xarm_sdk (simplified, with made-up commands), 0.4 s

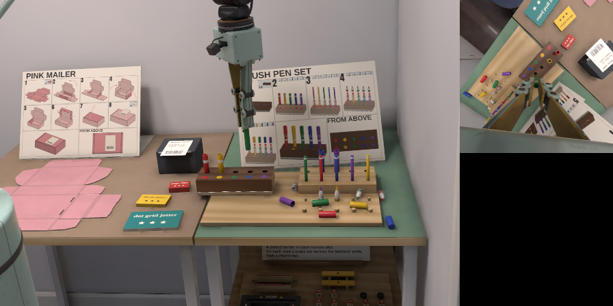R 752 -418 990, 0 -2 -100, 83 56 -1, 12. Base. Camera -761 -641 1519, 91 16 -38, 14 -99 -9
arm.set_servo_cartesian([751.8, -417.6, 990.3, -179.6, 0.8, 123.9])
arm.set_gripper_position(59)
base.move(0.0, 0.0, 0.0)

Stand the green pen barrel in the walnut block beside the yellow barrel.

arm.set_servo_cartesian([748.3, -381.5, 940.3, -179.9, -0.2, 126.6])
arm.set_gripper_position(1)
base.move(-0.1, 0.1, 0.0)
